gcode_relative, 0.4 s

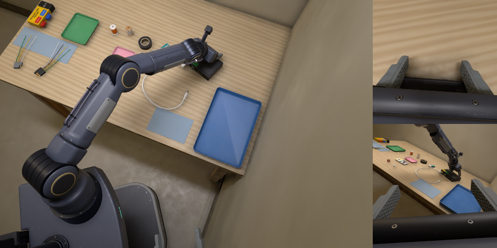R 357 -47 1036, 11 99 -7, 92 -8 39, 110. L 683 634 817, 58 38 -72, 55 -84 0, 80. Camera 397 18 1792, 8 30 -95, 97 -26 0

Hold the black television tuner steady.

T2 G91 G1 X-20.8 Y-16.1 Z-0.6
